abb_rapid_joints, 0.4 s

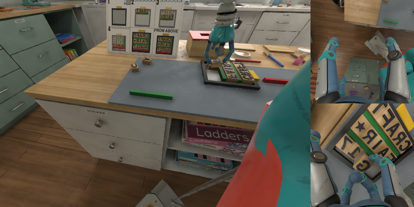R joints 15 92 -37 106 -97 74 75, 312 -547 67, -11 -9 -99, -60 80 -1, 68, tips 0 -98 105, 29 0 126, 0 -17 79, -20 0 126. L joints 131 24 -88 34 -55 115 -48, 488 63 540, -1 0 -100, 0 -100 0, 126, tips 0 73 123, 73 0 123, 0 -73 123, -73 0 123. Torso joints 439. Base. Head -42 45. Camera 137 -54 274, 53 -47 -71, -67 -74 0
T_ROB_R: MoveAbsJ [14.6,91.8,-36.5,106.0,-97.5,74.2,74.6], vmax, fine, tool0;
T_ROB_R: g_MoveTo 67.6;
T_ROB_R: Set_thumb [0.0,-98.3,105.2];
T_ROB_R: Set_index [28.9,0.0,125.7];
T_ROB_R: Set_middle [0.0,-17.2,79.1];
T_ROB_R: Set_ring [-20.0,0.0,125.5];
T_ROB_L: MoveAbsJ [130.8,23.5,-88.2,33.6,-55.0,114.8,-47.5], vmax, fine, tool0;
T_ROB_L: g_MoveTo 126.1;
T_ROB_L: Set_thumb [0.0,72.7,123.1];
T_ROB_L: Set_index [72.8,0.0,123.1];
T_ROB_L: Set_middle [0.0,-72.8,123.1];
T_ROB_L: Set_ring [-72.8,0.0,123.1];
Set_torso [439.0];
Set_base [0.0,0.0,0.0];
Set_head [-41.9,44.9];

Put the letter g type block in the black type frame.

T_ROB_R: MoveAbsJ [14.9,90.2,-37.1,104.9,-98.7,74.2,75.0], vmax, fine, tool0;
T_ROB_R: g_MoveTo 67.8;
T_ROB_R: Set_thumb [0.0,-97.6,105.2];
T_ROB_R: Set_index [15.3,0.0,122.2];
T_ROB_R: Set_middle [0.0,-17.3,78.9];
T_ROB_R: Set_ring [-3.9,0.0,118.6];
Set_base [0.0,-0.1,0.0];
